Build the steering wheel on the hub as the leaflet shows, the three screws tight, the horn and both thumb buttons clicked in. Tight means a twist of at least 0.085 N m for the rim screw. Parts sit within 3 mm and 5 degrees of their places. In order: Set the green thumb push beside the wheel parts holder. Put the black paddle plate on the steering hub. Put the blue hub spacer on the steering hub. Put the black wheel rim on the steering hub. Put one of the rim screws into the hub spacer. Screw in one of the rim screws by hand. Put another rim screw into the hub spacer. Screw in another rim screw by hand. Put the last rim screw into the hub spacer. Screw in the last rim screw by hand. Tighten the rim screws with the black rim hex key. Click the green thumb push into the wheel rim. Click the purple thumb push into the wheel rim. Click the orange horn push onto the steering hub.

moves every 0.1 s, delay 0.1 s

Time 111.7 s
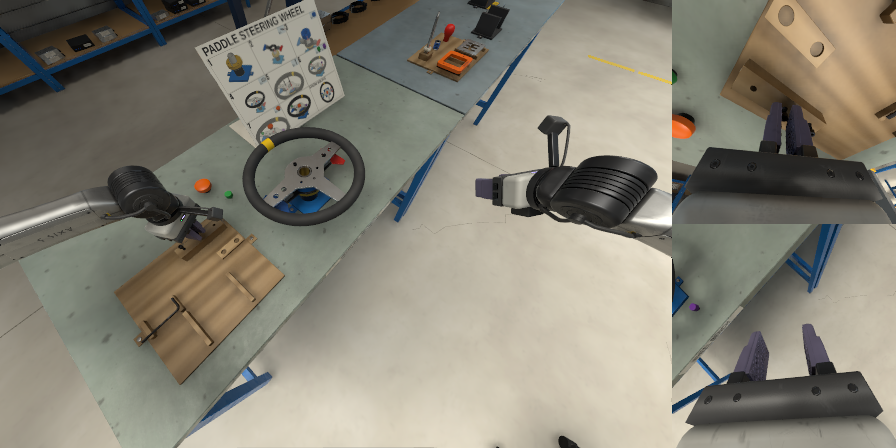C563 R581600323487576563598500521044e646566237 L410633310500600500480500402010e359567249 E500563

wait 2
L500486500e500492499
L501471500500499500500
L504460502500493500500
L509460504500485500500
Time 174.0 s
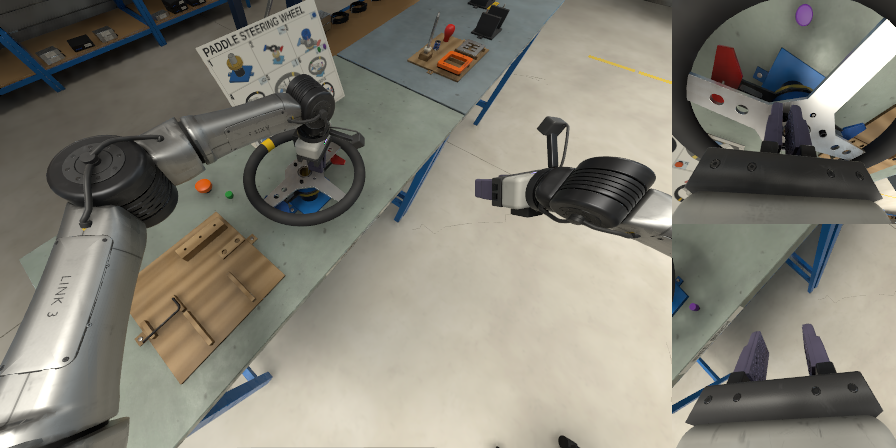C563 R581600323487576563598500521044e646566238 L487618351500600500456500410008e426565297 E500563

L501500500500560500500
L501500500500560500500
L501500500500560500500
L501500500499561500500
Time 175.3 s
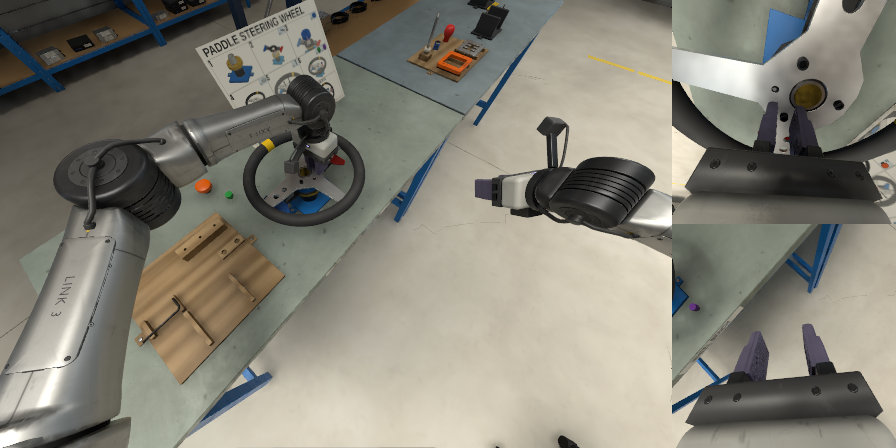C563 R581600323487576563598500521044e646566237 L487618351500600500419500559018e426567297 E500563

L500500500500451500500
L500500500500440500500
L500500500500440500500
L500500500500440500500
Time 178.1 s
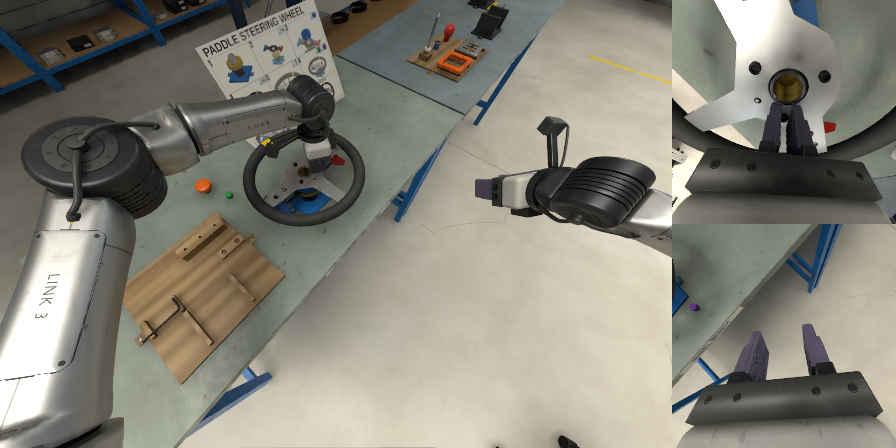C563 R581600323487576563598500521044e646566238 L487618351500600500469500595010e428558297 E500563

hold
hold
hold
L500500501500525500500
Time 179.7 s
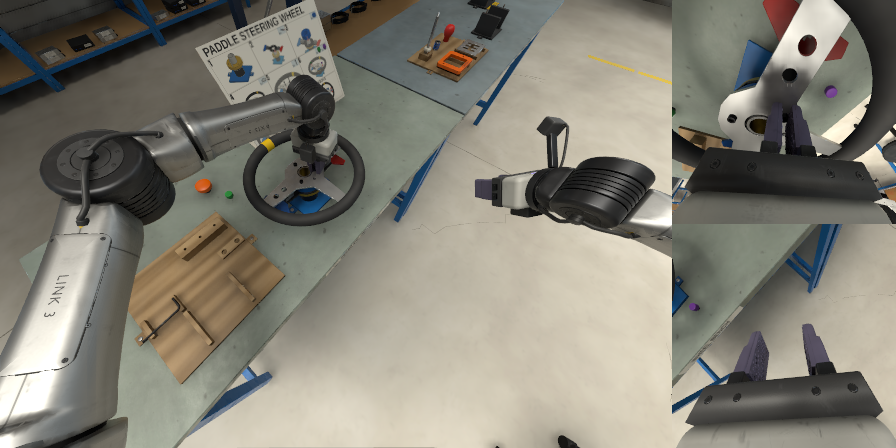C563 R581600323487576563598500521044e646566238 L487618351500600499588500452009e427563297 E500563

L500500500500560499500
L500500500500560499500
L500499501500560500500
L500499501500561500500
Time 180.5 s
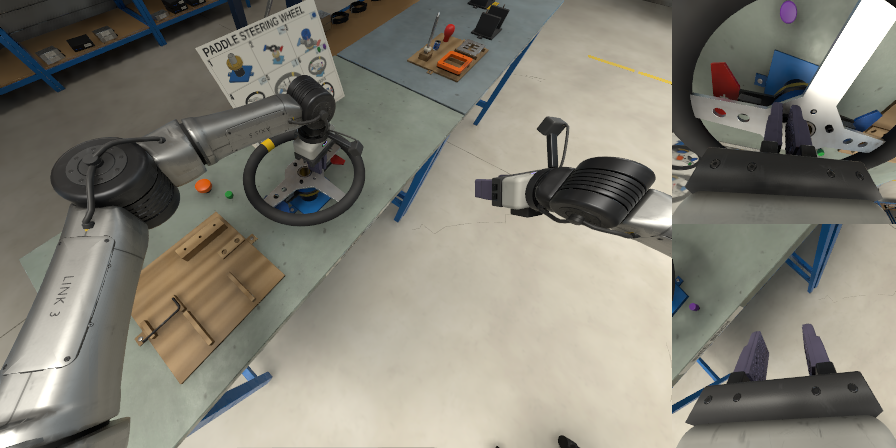C563 R581600323487576563598500521044e646566238 L487618351500600500438500422009e426566297 E500563

L500499501500560500500
L500499501500561500500
L500499501500561500500
L500499501499560500500
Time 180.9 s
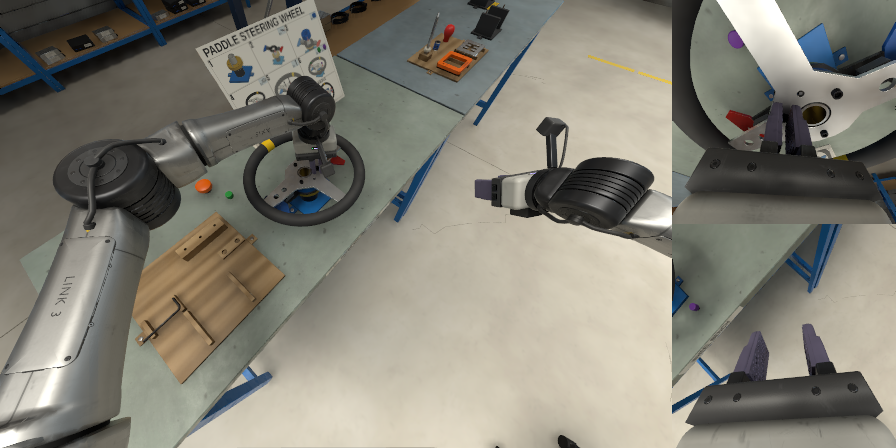C563 R581601323487576563598500521044e646566238 L487618351500600500400500498009e426567297 E500563

L500499501499556500510
L500499501500536500500
L500499501500514500500
hold
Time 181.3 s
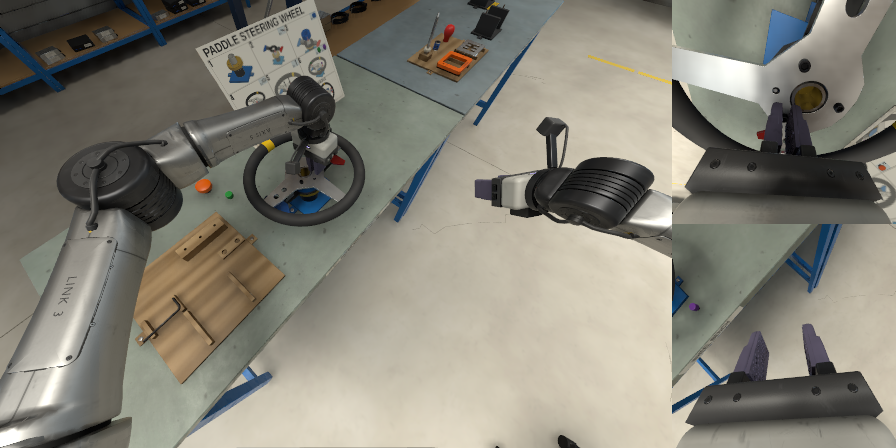C563 R581601323487576563598500521044e646566238 L487618351500600500419500558009e426568297 E500563

L500499501500500500500
hold
hold
hold
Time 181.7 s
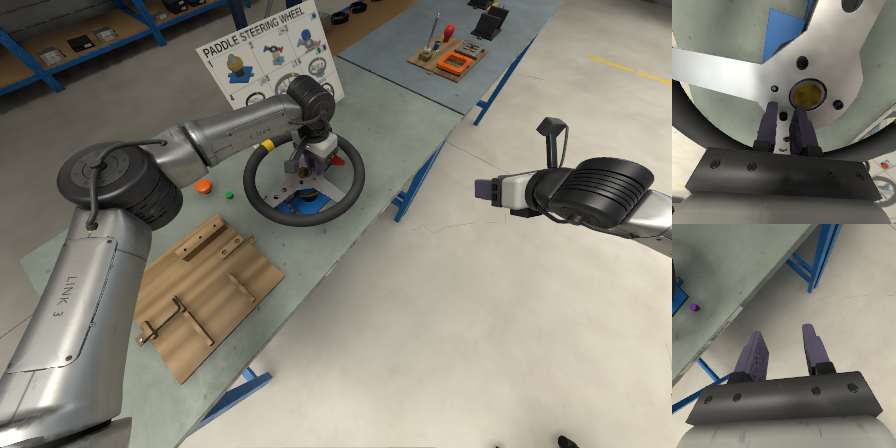C563 R581600323487576563598500521044e646566237 L487618351500600499419500559019e426567297 E500563

L500500499500477500500
L500500499500454500500
L500500500500443500500e499496499
L500500500501442500500
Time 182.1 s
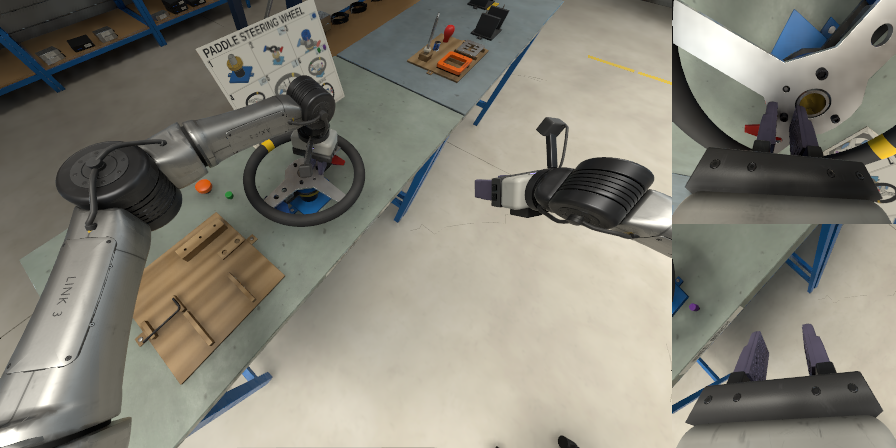C563 R581600323487576563598500521044e646566237 L487618351500600499402500521019e426567297 E500563

L500500500500442500500
L500500500500443500500
L500500500500443500500
L500500500500442500500
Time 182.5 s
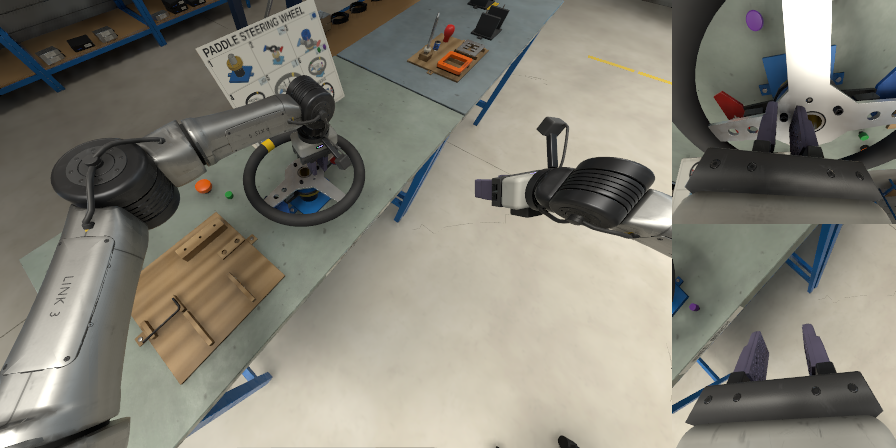C563 R581600323487576563598500521044e646566237 L487618351500600500419500442019e426566297 E500563

L500500500500442500500
L500500500500442500500e501494500
L500500500500442500500
L500499500500443500500
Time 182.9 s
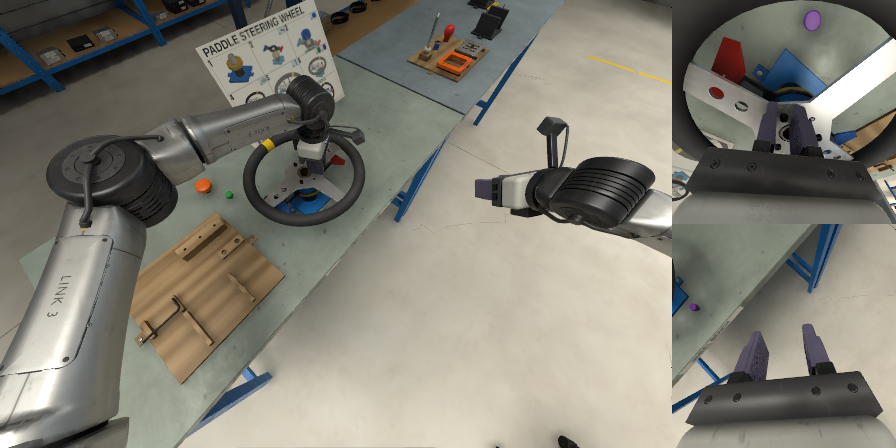C563 R581600323487576563598500521044e646566237 L487618351500600500489500401019e426565297 E500563

L500500500500443500500
L500500500500442501500
L500500500500442501500
L500499500500443500500
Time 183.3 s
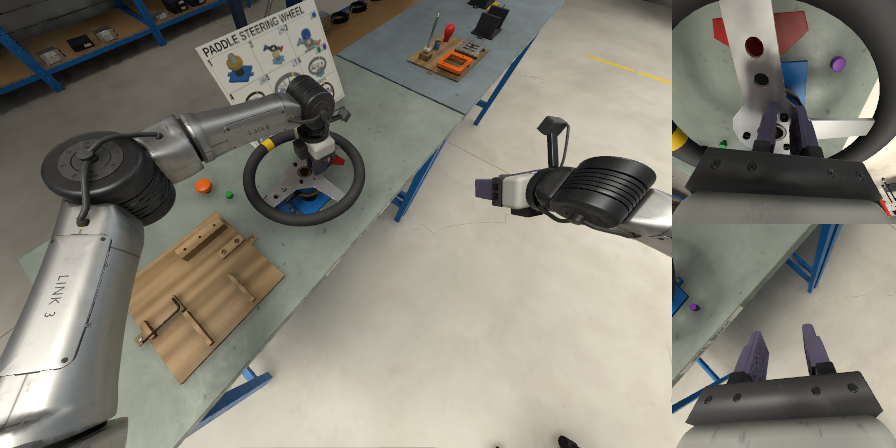C563 R581600323487576563598500521044e646566237 L487618351500600499566500425019e426563297 E500563

L500500500501443500500
L500500500500442500500
L500500500500442500500
L500500500500442500500
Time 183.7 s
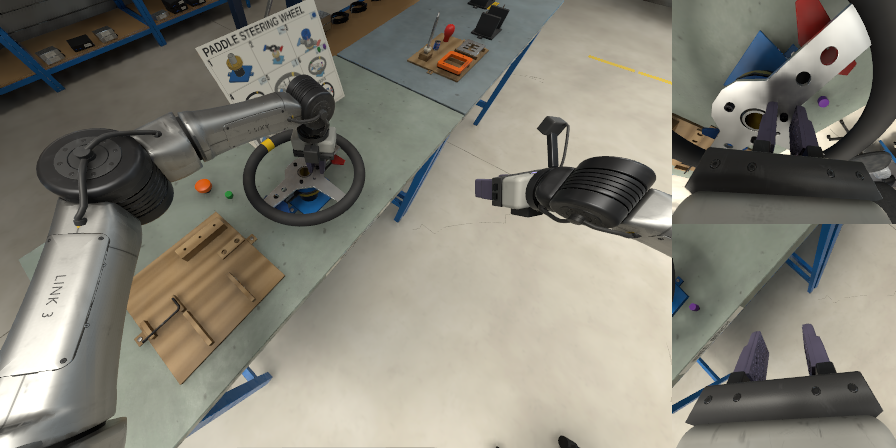C563 R581600323487576563598500521044e646566237 L487618351500600500600500499019e426562297 E500563

L500500500500443500500
L500500500500443500481e502493500
L500500500500443500500
L500500500500446500500
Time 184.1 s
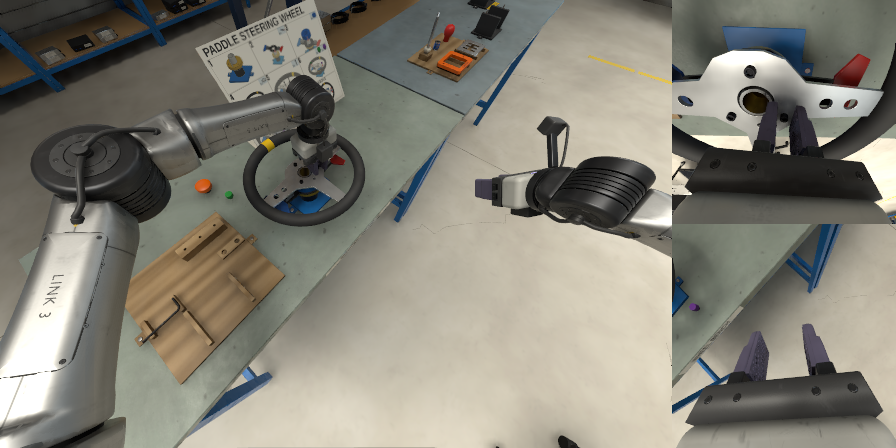C563 R581600323487576563598500521044e646566237 L487618351500600500569500573019e427561297 E500563

L500501500500465500500
hold
L501500500500498500500
hold
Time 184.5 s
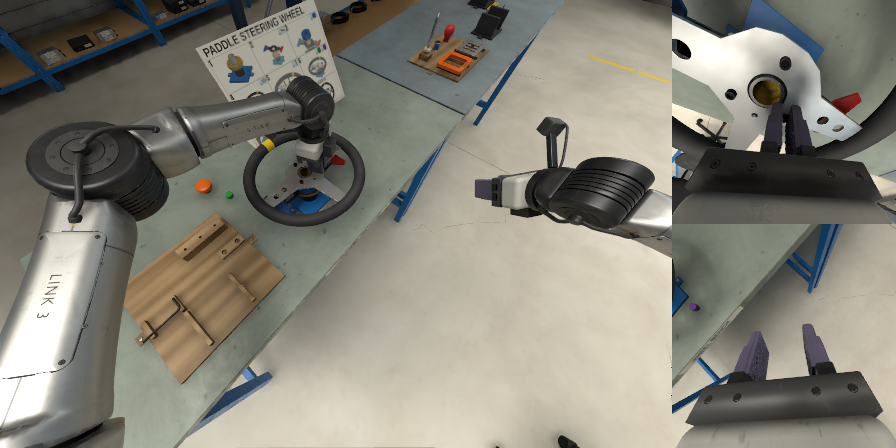C563 R581600323487576563598500521044e646566237 L487618351500600500533500594008e427559297 E500563

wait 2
L501500500500523500500
L501500500500546500500
L501500500500557500500
L500500500500558500500
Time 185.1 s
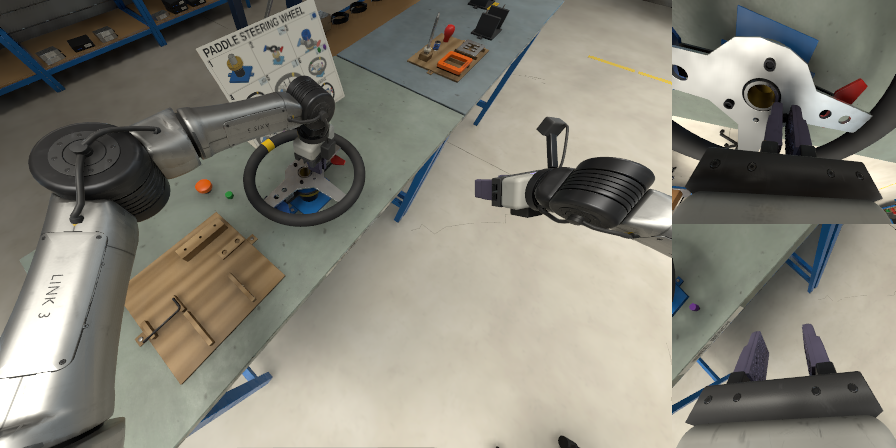C563 R581600323487576563598500521044e646566237 L487618351500600500561500579008e427560297 E500563

L500499499499558500500
L500499499499558500500
L500499499500558500500
L500499499500558500500
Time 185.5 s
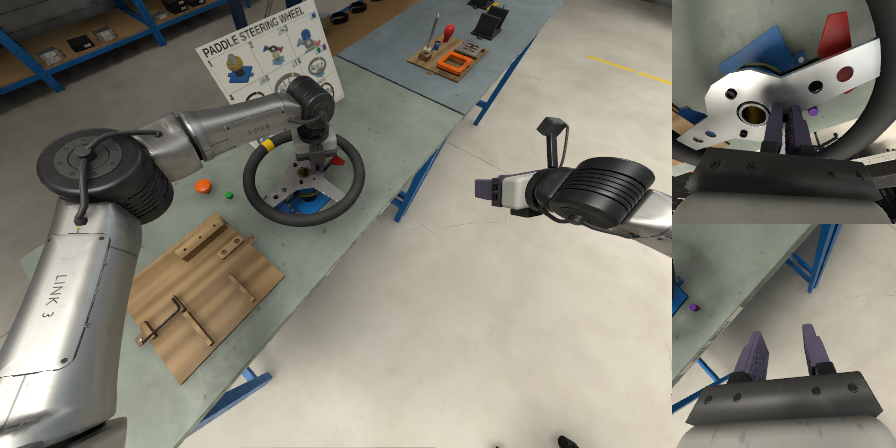C563 R581600323487576563598500521044e646566237 L487618351500600500600500508008e426562297 E500563

L500499499500557500500
L500499499499558500500
L500499499499558500500
L500499500499558500500
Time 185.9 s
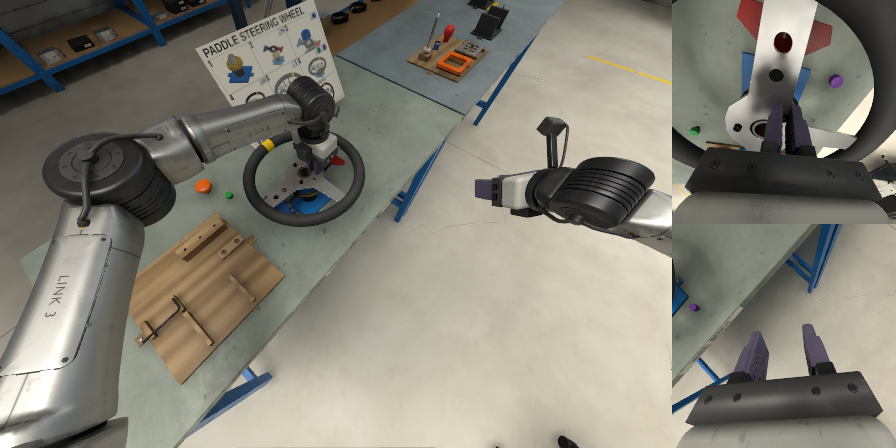C563 R581600323487576563598500521044e646566237 L487618351500600500573500432008e426564297 E500563

L499499500500557500500e498499499
L499499500500557500500
L499499500500557500500
L499499500500558500500
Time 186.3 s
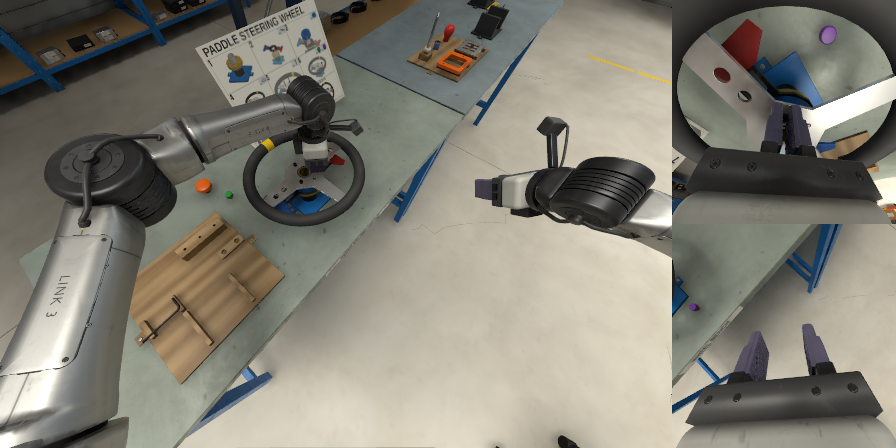C563 R581600323487576563598500521044e646566237 L487618351500600500499500400008e426564297 E500563

L499499500499558500500
L499499500499558500500
L500499500500557500500
L500499500500558500500
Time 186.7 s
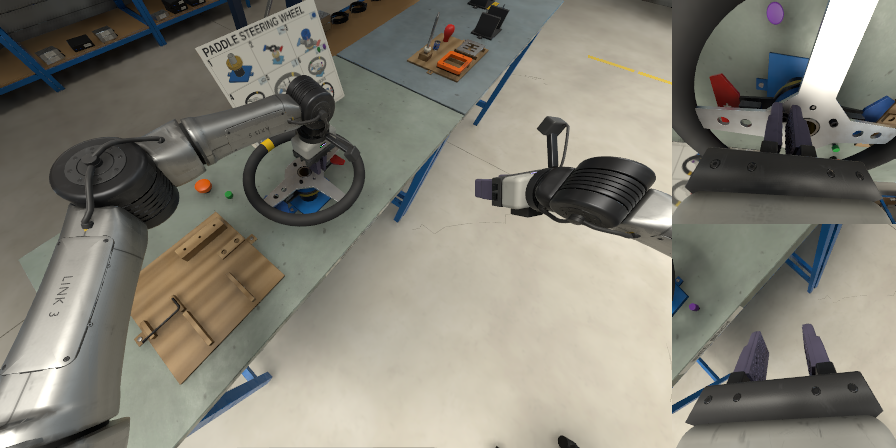C563 R581600323487576563598500521044e646566237 L487618351500600499425500434009e426566297 E500563

L500499500500558500500
L500499500500558500500
L500500500500558500500
L500500500500554500510
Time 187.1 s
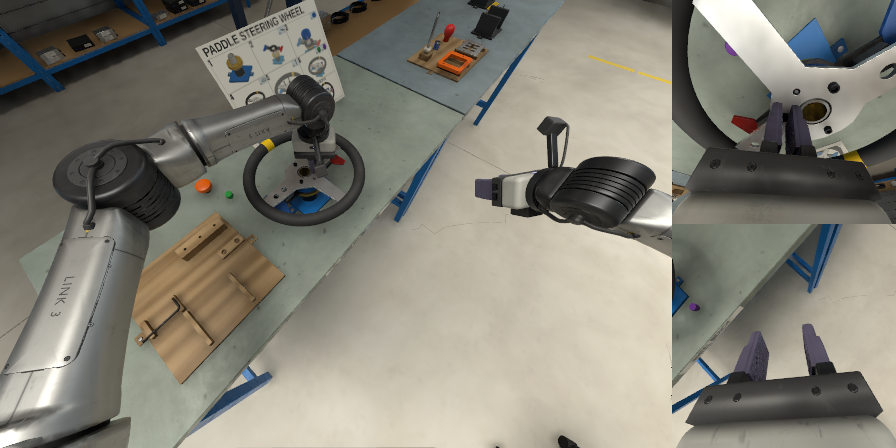C563 R581600323487576563598500521044e646566238 L487618351500600500401500510009e426567297 E500563

L500500500500535500500
L500500500500514500500
hold
hold
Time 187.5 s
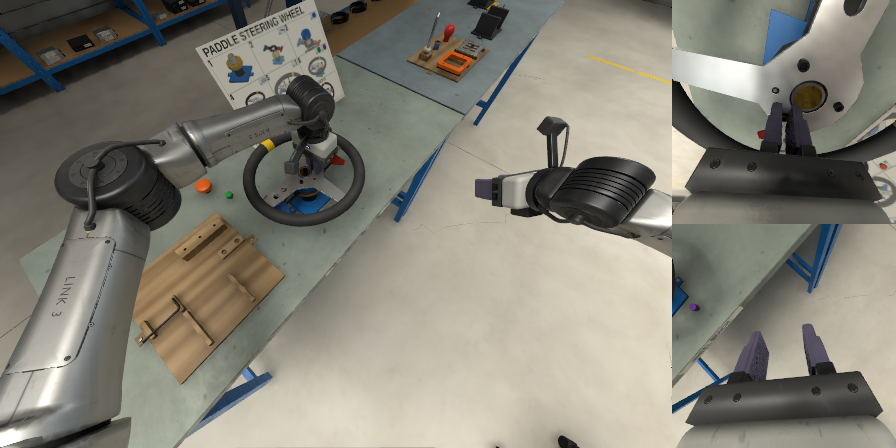C563 R581600323487576563598500521044e646566237 L487618351500600500419500558010e426567297 E500563

hold
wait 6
L500493500
L499486500500499500500
L495484498499494501500
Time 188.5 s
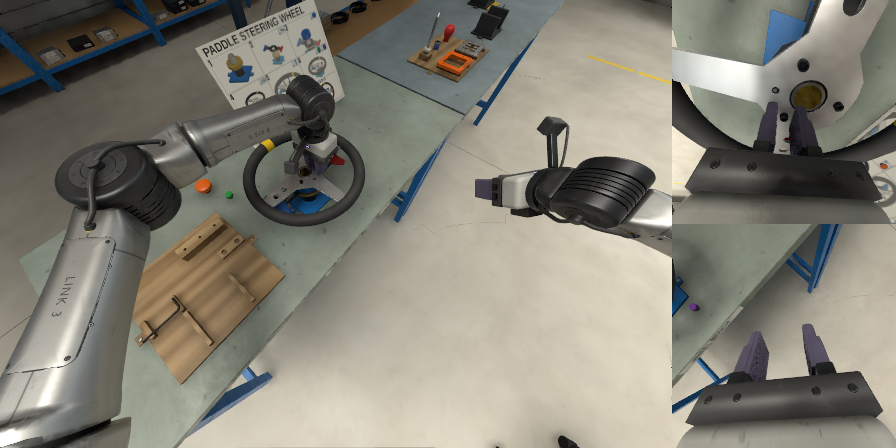C563 R581600323487576563598500521044e646566237 L487617351500600500419500558019e426567297 E500563

L491488496497487501500
L485492492496478502500e490491498
L481495490495472502500
L477497489494469502500
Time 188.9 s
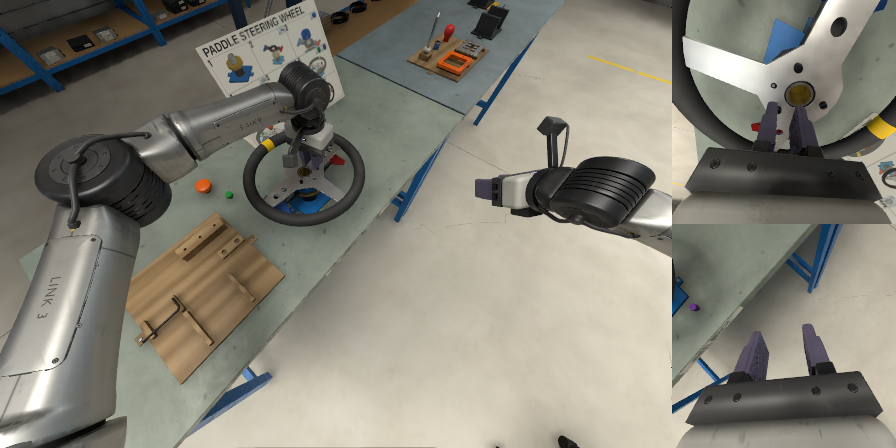C563 R581600323487576563598500521044e646566237 L483612349499600496410500543019e423563296 E500563

L477497489494468501500
L478496489493467501500
L479496489493467500500
L479496489493468499500
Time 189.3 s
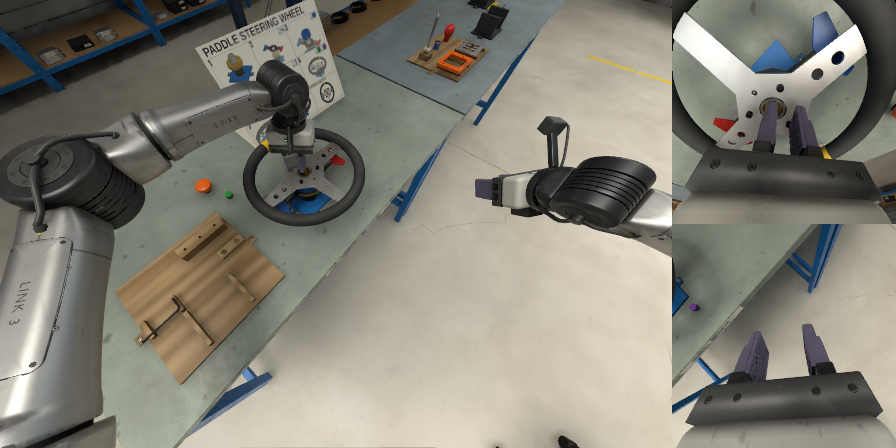C563 R581600323486576563598500521044e646566237 L474610344500599487400500498019e414562294 E500563

L479497489494468498500
L479496489494467497500
L479496490494467497500e471498487
L479496490495468496500
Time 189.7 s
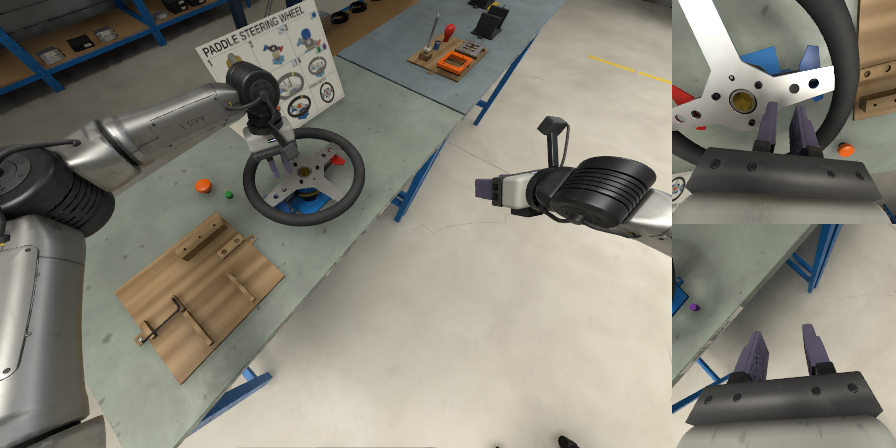C563 R581600323486576563598500521044e646566237 L465609340511598481412500452019e403563290 E500563

L480496491495468496500
L480497490496467495500
L480497491496467494500
L479496491497468494500
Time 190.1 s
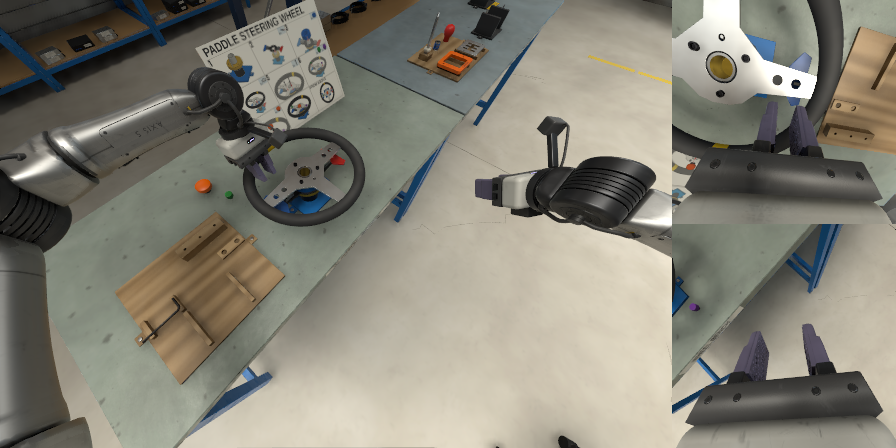C563 R581600323486576563598500521044e646566237 L457607336525595483444500417019e390563283 E500563

L479496492498468494500
L480496492499468494500
L479496492499467493500e469498470
L479495493500467493500
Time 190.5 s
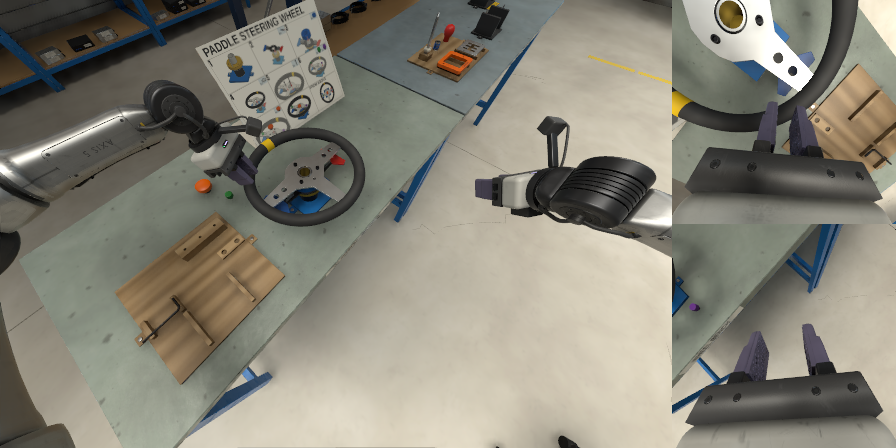C563 R581600323486576563598500521044e646566237 L448606332539592495487500401019e377564273 E500563

L478496493501468494500
L478496493501468494500
L478496493502467494500
L477496494503467494500
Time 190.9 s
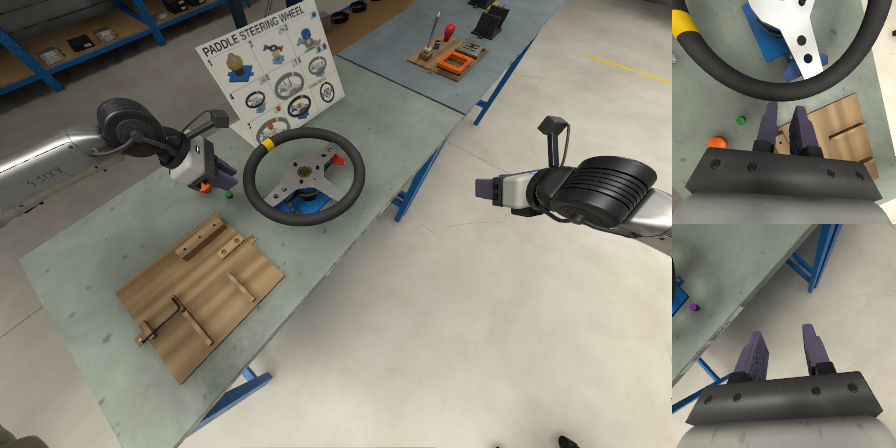C563 R581600323486576563598500521044e646566237 L439604329545588517534500406019e365564260 E500563

L476496494504468494500
L476496493504468495500
L476496493504468496500e487499474
L476495493505467496500e489498476
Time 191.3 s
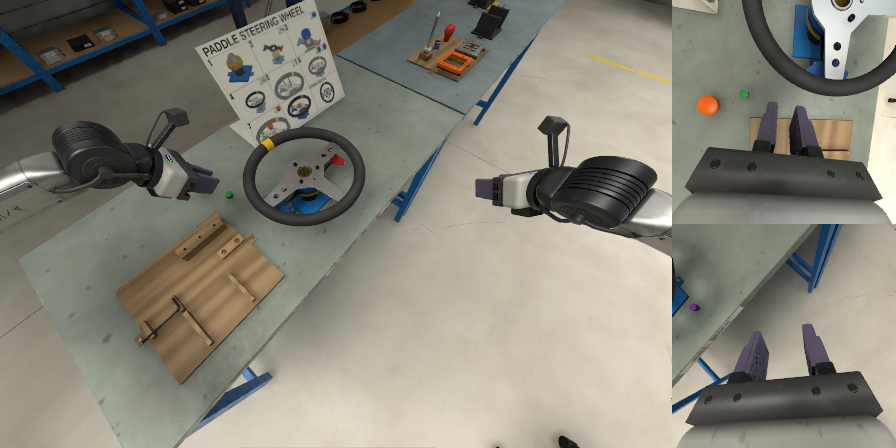C563 R581600323486576563598500521044e646566237 L429602327538583541573500432019e357564247 E500563

L476495494506468497500
L479497494505473498500
L484497495504480498500
L491498498502489499500
